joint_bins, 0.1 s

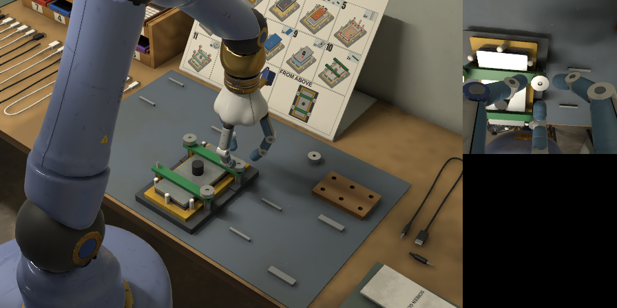R joints 1 19 5 115 -2 46 118, 460 17 88, 0 0 -100, -41 -91 0, 36, tips 0 -26 146, 23 13 146, -22 13 147. Torso joints 474. Base. Camera -268 -530 865, 60 47 -65, 63 -78 2

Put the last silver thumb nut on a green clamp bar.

132 130 131 123 126 131 109 67 128 128 128 128 128 128 128 128 128 128 128 128 128
